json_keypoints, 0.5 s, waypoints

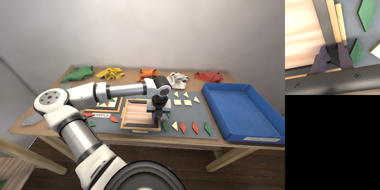R 592 -55 39, 1 0 -100, -1 -100 0, 24. Base. Camera 251 4 548, 71 3 -71, 5 -100 0
{"arm": {"points": [591.3, -54.9, 158.6, 592.5, -33.0, 38.6, 591.9, -76.8, 38.6]}, "base": [0.0, 0.0, 0.000]}

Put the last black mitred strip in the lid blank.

{"arm": {"points": [603.8, -52.1, 181.6, 603.3, -28.3, 61.6, 606.3, -76.0, 61.6]}, "base": [0.0, -0.2, 0.000]}
